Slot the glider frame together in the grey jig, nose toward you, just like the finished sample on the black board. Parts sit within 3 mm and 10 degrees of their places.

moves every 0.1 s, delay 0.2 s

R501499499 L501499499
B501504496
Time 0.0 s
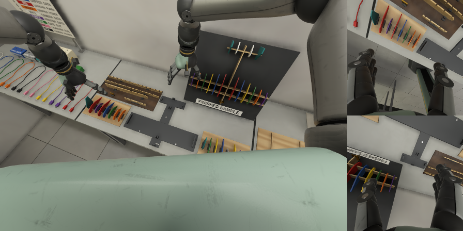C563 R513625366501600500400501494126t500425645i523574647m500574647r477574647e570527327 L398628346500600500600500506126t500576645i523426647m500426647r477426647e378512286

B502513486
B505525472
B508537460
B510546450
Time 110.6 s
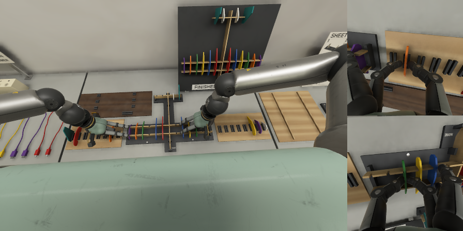C563 R529658313485599499401485494000t500491644i523577646m500508646r477578645e607557315 L416662308515599501401515495007t500514645i523398629m500488647r477399631e358553265

Rt500500499 L500500499t500495500m500505500
Rt500499500m500500499 Lt500500501m500502500
Rt500496500m500504500 Lt500493497i500502502m500512494r500499499
R501498499t500495500m500504500 L501497499t500486492i500505504m500524486r500502502
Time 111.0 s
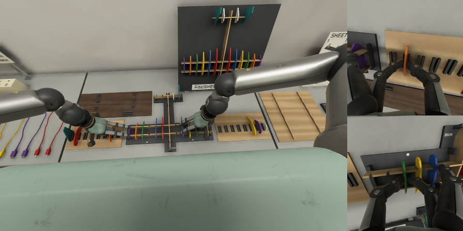C563 R528658313485599499401485494002t500489644i523577646m500509647r477578645e607557315 L416662308515599502401515495001t500510645i523398629m500491647r477400631e358553265

R501490499t500496500i500502499r500502499 L501488499t500479488i500506505m500531480r500505504
R504482499t500498500i500513493m500502500r500512493 L504478499i500506505r500507506
R516485499501501500500i500519489r500516491 L519475500i500506505r500507505
R530492500503500500500i500519488r500516490 L535478501i500506505r500507505
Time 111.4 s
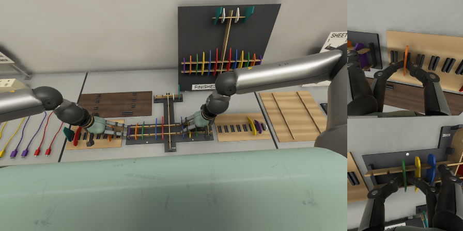C563 R529654313485599499401485494010t500485644i523581644m500513647r477581643e608554314 L417658308515599502401515495000t500508644i523403634m500493646r477404635e357551263

R544498500505500500500t500499501r500513491 L546483502i500507505r500506504e518494542
R552500500506500500500i500507494r500509493 L552487503r500506504
R554500499505500500500i500504496r500506495 L553490502
R554500499505500500500i500503497e540494441 L553492501
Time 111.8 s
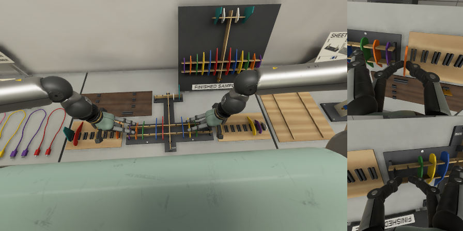C563 R546652313485599506401485493011t500484645i523599632m500514647r477599632e624552299 L435650309515599502401515495000t500508644i523410639m500493646r477412640e364549279

R554501499506500500500i500504496 L553493501i500502501r500502501
R553502499506500500500i500504496r500501499 L553494502
R554502499506500500500 L553496502i500502501e547501543
R553502499506500499500 L553496502i500503502r500502501e550500539
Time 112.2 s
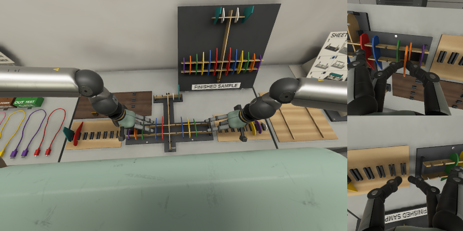C563 R570652314484598514401485492012t500484645i523599633m500514647r477602629e640551271 L458647310515599501401515495000t500508644i523413641m500493646r477415642e380550300

R553502499506500499500 L553497502e552502534
R553503499506500500500 L553497502e554504529
R552502500506500500500i500504496 L552497502e553502524
R552503499506500500500 L551499502i500499499r500502501e551504519
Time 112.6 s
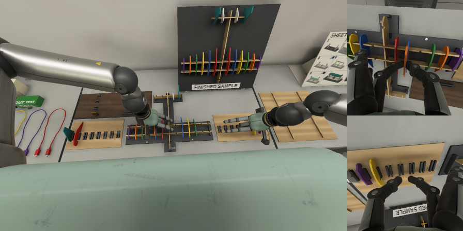C563 R593654314484596522401486491012t500484645i523598633m500514647r477602629e644551244 L482646311514599501401514495000t500508644i523415643m500493646r477417643e403551316

R551503500506500500500 L551499502e552502515
R550505499505500500500 L553500502
R540506499504500499500i500504496 L553501502i500502501
R527505500503500499500i500506494 L552502502
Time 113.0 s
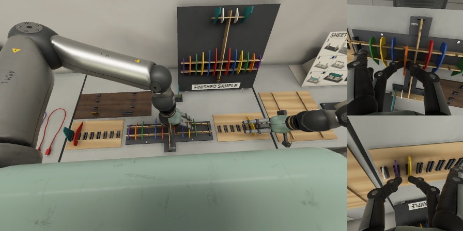C563 R616656314484594530402486489012t500484645i523598633m500514647r477602629e643550230 L505646313515599501401515495000t500508644i523415642m500493646r477418644e426551323

R512502500502501500500 L551503502
R503500499 L548505502i500503501r500501500
Ri500504496 L537507501e538503496
L525507500
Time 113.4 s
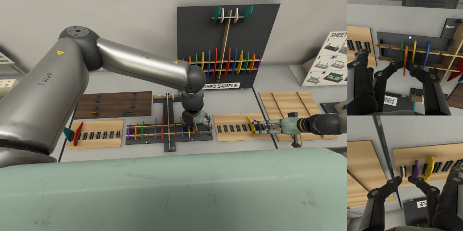C563 R623658314484593533401487490012t500484645i523599632m500514647r477602629e642549228 L528648314514599501401514495000t500508644i523417643m500493646r477419644e448555323

L512504500i500503501r500502501
hold
hold
Ri500504496
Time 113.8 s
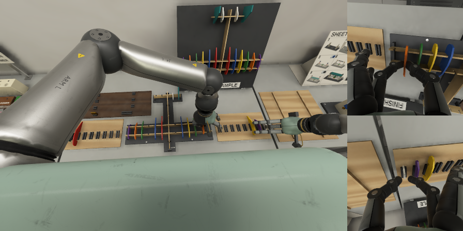C563 R623657314484593533401487490012t500484645i523598633m500514647r477602629e642549227 L535649314515599501401515495000t500508644i523421644m500493646r477421645e455555322

hold
hold
R498498499
Ri500504496 L498499499
hold
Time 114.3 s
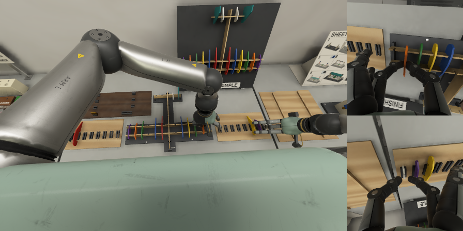C563 R623657314484593533401487490012t500484645i523598633m500514647r477602629e642549227 L535649314515599501401515495000t500508644i523421645m500493646r477421645e455555322

hold
hold
R499501499i500504496 L500501499
R498503499500499500500 L501503499501500501500
R498504499 L501504500
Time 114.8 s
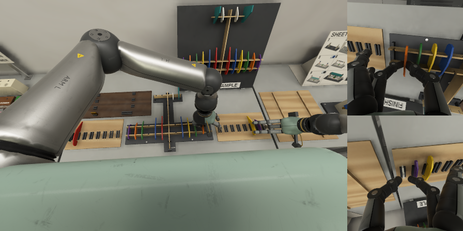C563 R623657314484593533401487490012t500484645i523598633m500514647r477602629e642549227 L535649314515599501401515495000t500508644i523421645m500493646r477421645e455555322

R499504499 L500504500501500501500
R499504500500500499500i500504496 L499505499
R499504499 L499505499
R499505499 L499505499
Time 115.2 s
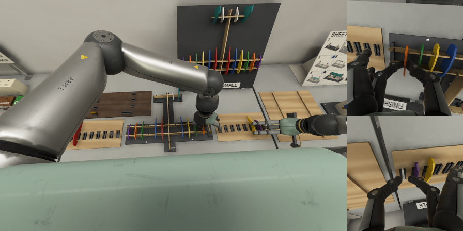C563 R622659314484593532401487489012t500484645i523598633m500514647r477602629e642549229 L535652314513599502401513495000t500508644i523421645m500493646r477421645e457556322

R500505499 L499505499
R500504500i500504496 L499505499
R499504499 L499505499
L499505499
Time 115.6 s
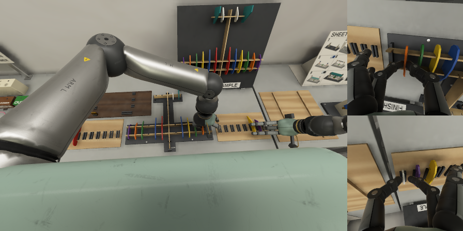C563 R623662314485593532401488489012t500484645i523597634m500514647r477602629e642550231 L535654314513599502401513495000t500508644i523421645m500493646r477421645e457557322

R499500499 L499504499
R499500499i500504497 L499505498
L499504498
hold
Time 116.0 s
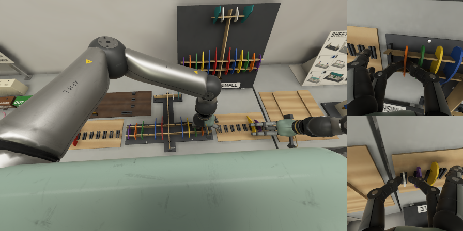C563 R623663314485593532401488489012t500484645i523597634m500514647r477602629e643550231 L535657314513599502401513495000t500508644i523421645m500493646r477421645e457559321

Ri500504496
hold
Ri500504497
Rt500504500i500503497m500497500 Lt500489495m500518491
R500499500t500506500i500503497m500495500 L499500499t500499500m500502500
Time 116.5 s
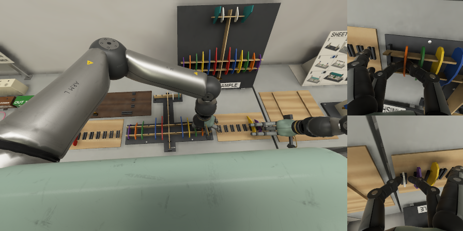C563 R623663314485593532401488489012t500484645i523600632m500514647r477602629e643550231 L535657314513599502401514495000t500508644i523421645m500493646r477421645e457559321

R501499500m500495500 Lt500501500m500499500
Rt500506500m500495500
Rt500506500m500495500 Lt500501499m500500499
Rt500503498m500495498 Lm500500499
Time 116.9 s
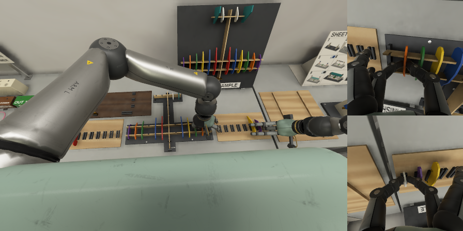C563 R623663314485593532401488489002t500489645i523602629m500509647r477602629e643550232 L535657314513599502401513495001t500510644i523421645m500491647r477421645e457559321

Rt500511494i500496503m500483491r500496503 L499499499t500504500m500497500
Rt500518490i500494505m500472483r500494505 Lt500505500m500497500
R499493499t500521488i500494505m500469480r500494505 L499494499
R499483499i500494505r500494505 L498485499m500499500
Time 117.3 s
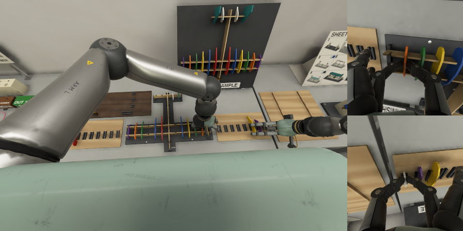C563 R623663314485593532401488489000t500491645i523599632m500507646r477599631e643550232 L535657314513599502401513495005t500512644i523421645m500489646r477421645e457559321

R495477500i500494505r500494505 L491480499i500494497r500494497
R486480503i500493505r500493505 L477482499t500501501i500485492m500499500r500486492
R473485508i500493504r500493504 L462487498i500483490r500483489
R460487513i500493504r500493504e502504517 L452490498i500485490r500484489e456490505
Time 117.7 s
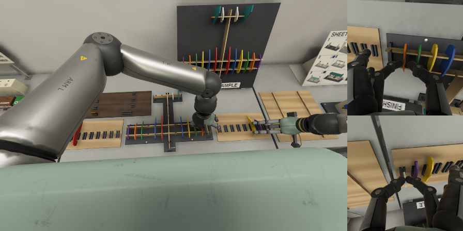C563 R620656315485593532401488489000t500492644i523592637m500507646r477592637e642549229 L530651314513599503401513495009t500515644i523415642m500488646r477416642e452555323

R453489514i500493504r500493504e503505525 L447492498499500500500i500490492m500499500r500489492e450489502
R450491515i500493504r500493504 L445494497i500493494r500493494
R450492514i500493504r500493504 L444496497
R449492515 L443496498r500499499
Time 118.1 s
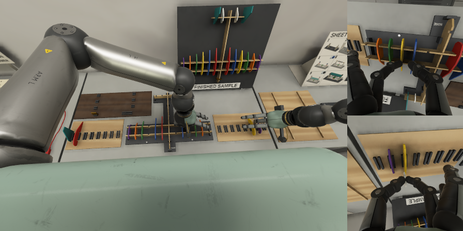C563 R602652321485593532401488489000t500492644i523584642m500507646r477584642e644551238 L509648313514599502401514495011t500515645i523400631m500487646r477399630e431552323

R449493516i500496501r500496502 L445496498i500499499
R449494516 L444497497r500497498e447493482
R449494515 L444497497r500496496e446490478
R449494516 L444497497i500499500r500498498
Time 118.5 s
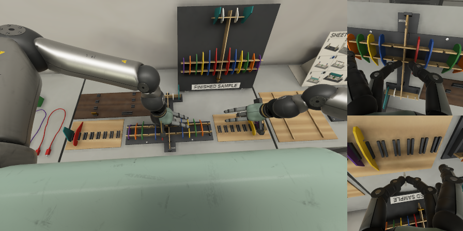C563 R580649328485593532401488489000t500492644i523578645m500507646r477579645e642551260 L484646312514599502401514495011t500515645i523398629m500486646r477400631e406550317

R450495515e478496562 L445498497
R450495515e470494562 L444498498
R449495516 L444498498
R449496516 L444498497
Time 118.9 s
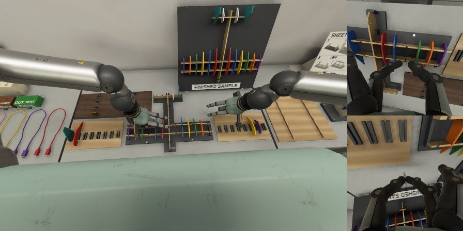C563 R558648336485593532401488489000t500492644i523578645m500507646r477578645e633550287 L460646312514599502401514495011t500515645i523397629m500486646r477398629e382547303

R449496515 L444498497500499500500
R450497515 L444499498
R450498515e453498542 L444499498
R450498516e451499537 L445499498
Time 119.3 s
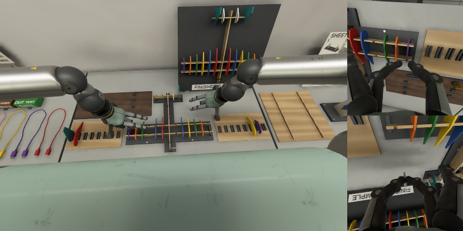C563 R536646343485593533401488489000t500492644i523578645m500507646r477578645e615550309 L436645311514599502401514494011t500515645i523397629m500486646r477398629e364547280

R451498516e452501531 L446499498
R451499515e450501526 L445499498
R451500515 L446499497
R451502516 L445500497
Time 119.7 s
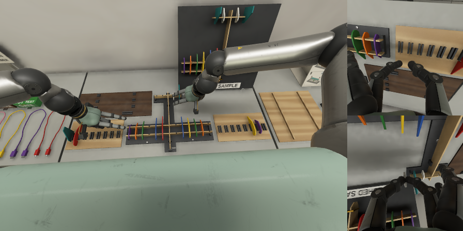C563 R514646351485593532401488489000t500492644i523578645m500507646r477578645e593549323 L411645311514599502401514494011t500515645i523397629m500486646r477398629e356547258

R451503515 L446500498
R453505515e451506510 L446499498
R459508513e455507506 L446500498
R471511509 L447501498
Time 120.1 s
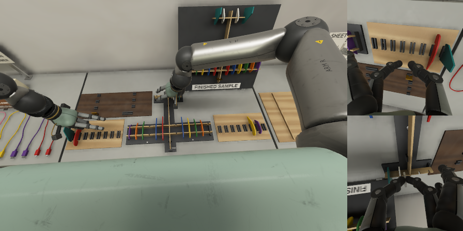C563 R492648358486593532401488489000t500492644i523578645m500507646r477578645e571552330 L387645310514599502401514494011t500515645i523397629m500486646r477398629e353549243

R484510505 L452501497499500501500
R495505501 L465502497
L478501499
R502499499 L491500499
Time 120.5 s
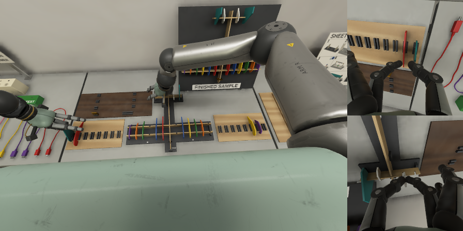C563 R484652361485593533401488489000t500492644i523578645m500507646r477578645e562555330 L366646309514599501401514494011t500515645i523397629m500486646r477398629e354549239

hold
hold
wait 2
R502499499
R503499499 L503499500
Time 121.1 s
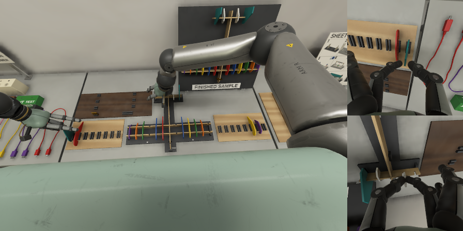C563 R484652361485593533401488489000t500492644i523578645m500507646r477578645e562555330 L363647309514599501401514494011t500515645i523397629m500486646r477398629e353549239

hold
hold
hold
R501500500 L501500499
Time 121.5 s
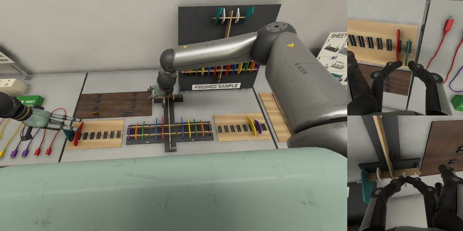C563 R484652361485593533401488489000t500492644i523578645m500507646r477578645e563555330 L364647309513599501401513494011t500515645i523397629m500486646r477398629e353549240

R501502500 L501502499501501499500
R501503499500501500500 L501504499
R501504499 L501504499
R501505499 L501504499
R501505499 L501504499500500500500
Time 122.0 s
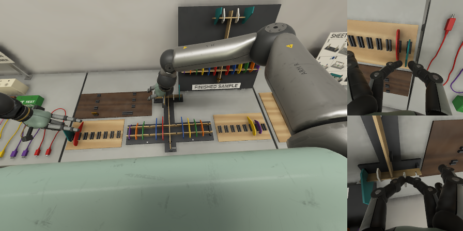C563 R484653361486593533401488490000t500492644i523578645m500507646r477578645e562556330 L364648309514599502401514495011t500515645i523397629m500486646r477398629e353549240

R501505498 L501504499
R501505498 L501505499
R501505499 L501505499
R501504499 L501503499
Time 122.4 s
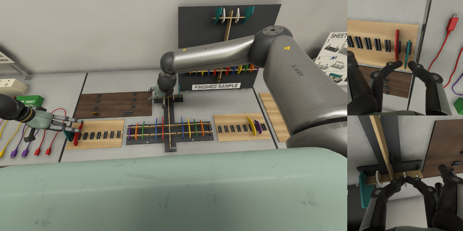C563 R484656361486593533401488490000t500492644i523578645m500507646r477578645e562558330 L364651309515599502401515495011t500515645i523397629m500486646r477398629e353550241

R501504499 L501501499
R501505499 L501501499
R501505499501500501500
Rt500519490i500500501m500469480
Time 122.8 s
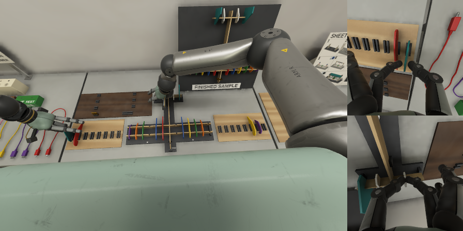C563 R484658361486593533401488490000t500492644i523578645m500507646r477578645e562560330 L364652309515599502401515495011t500515645i523397629m500486646r477398629e353550241

R501500499
hold
L501499499
Rt500516492m500474485 Lt500499500
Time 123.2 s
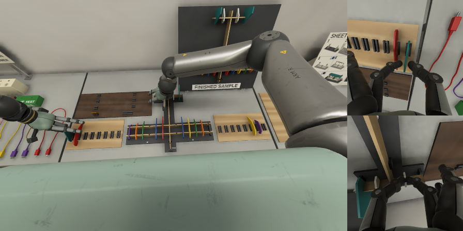C563 R484660361485593534401488490000t500492644i523578645m500507646r477578645e562560330 L364653309515599502401515495011t500515645i523397629m500486646r477398629e353550241

Rt500506497m500489495 Lt500495500m500504500
R501498499t500499500m500500501 L500499499
Rm500501500 Lt500495500m500504500
Lt500495500m500504500
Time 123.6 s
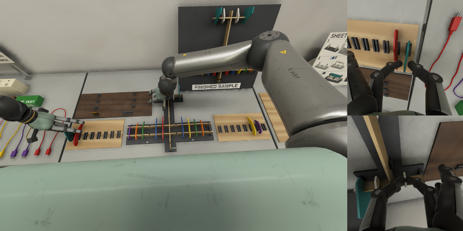C563 R484660361485593534401488490000t500491644i523578645m500508646r477578645e562560330 L364653309515599502401515495008t500513645i523397629m500488646r477398629e353550241

Rt500499500m500500499 L501499499t500495500m500504500
Rt500498499m500502499 Lt500498499m500503499
Rt500495499m500504499 Lt500491495i500503503m500516492r500504503
R501498500 L501498499t500484491i500506505m500527484r500506505
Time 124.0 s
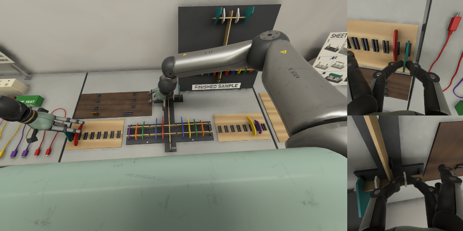C563 R484659361485593534401488490002t500490645i523578645m500510647r477578645e562560330 L364653309515599502401515495001t500509645i523397629m500490647r477398629e353550241

R501490499t500495500m500502500 L501489499t500480489i500506505m500530481r500506505
R503482498 L503479500i500506505r500506505
R513482495499500500500t500499501i500511494r500511494e511486501 L514476506i500506505r500506505
R527487491498500499500i500514492r500515491 L527479513i500506505m500530482r500507505
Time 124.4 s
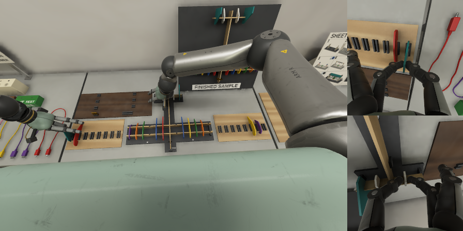C563 R484657361485593533401488490010t500485644i523578645m500513646r477578645e564558330 L364650309515599502401515495000t500508644i523403634m500492646r477403634e354549239

R539492487497500500500i500514492m500501501r500519488 L537484519i500506504r500507504
R548495484496500500500i500513491r500514490 L543488523
R552497482495500500500i500512491r500510493 L546490524i500503502r500506504
R551498481495500500500r500506495e545493486 L546492523i500504503r500507504e507489537
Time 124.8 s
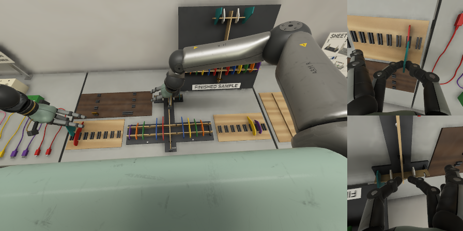C563 R497652357485594530401488490011t500485645i523592638m500514646r477595636e579554328 L376642316514599502401514495000t500508644i523410639m500492646r477412640e354548248

R551498481495500499500 L546494523
R550498481496500499500i500502498 L545494524i500502501r500503501
R550500481496500500500 L545497522i500499499r500502501
R550500482495500500500 L545496523r500503501
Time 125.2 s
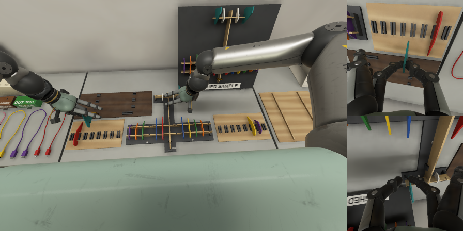C563 R519651348486596524401488491012t500485645i523602630m500514647r477602630e599551320 L396639327514599502401514495000t500508644i523413642m500492646r477419644e357544264

R551500482495500500500e539494470 L546497523
R551500482496500499500 L546497523e522496541
R551501481496500499500 L546497523e527495542
R550501481496500500500 L545498524
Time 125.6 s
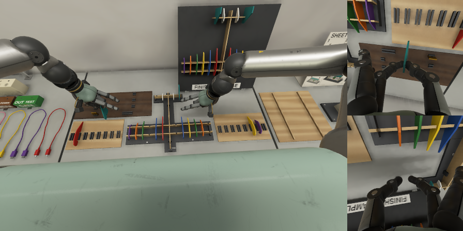C563 R541650340486597517401487492012t500485645i523602629m500514647r477602629e618549306 L415638337514599501401514495000t500508644i523416643m500492646r477422645e365542282

R550501482496500500500 L545499523
R550501482495500499500 L545499523
R550502482495500499500 L544500523
R550503482496500500500 L544500523e537500532
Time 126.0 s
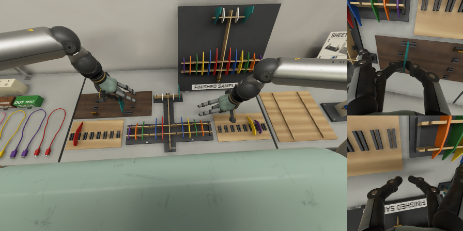C563 R563651332486598511401487492012t500485645i523602629m500514647r477602629e632549288 L435638348514599501401514495000t500508644i523416643m500492646r477422645e378542298

R550503482496500500500 L544500523e539499530
R550502482496500499500 L544500523
R550503482496500499500 L544502523
R547504483496500499500 L542503522
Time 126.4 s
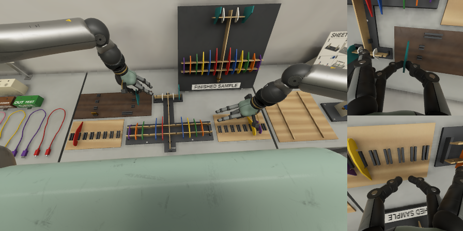C563 R585653324486599505401486493012t500485645i523602629m500514647r477602629e640549269 L455638359515599501401515495000t500508644i523416643m500492646r477422645e395543312

R538504486496500499500 L534504518
R526505490 L523504513
R513503494 L510502506
L502500501
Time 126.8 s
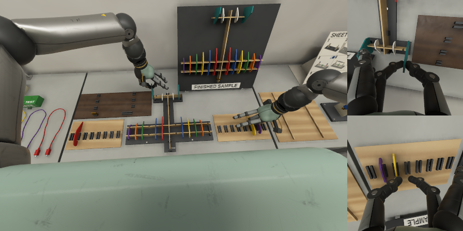C563 R603655318486599499401486494012t500485645i523602629m500514647r477602629e642550259 L471640367514599501401514495000t500508644i523416643m500492646r477422645e410545319

hold
hold
R500499499
hold
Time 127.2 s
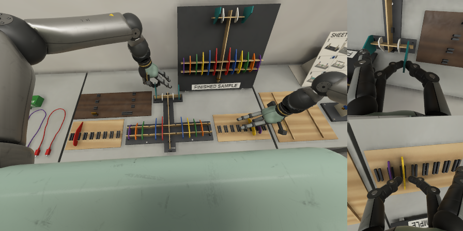C563 R606656317487599499401487494012t500485645i523602629m500514647r477602629e643550258 L473640369515599501401515495000t500508644i523416643m500492646r477422645e412546319

L499499498
L497499498
hold
hold
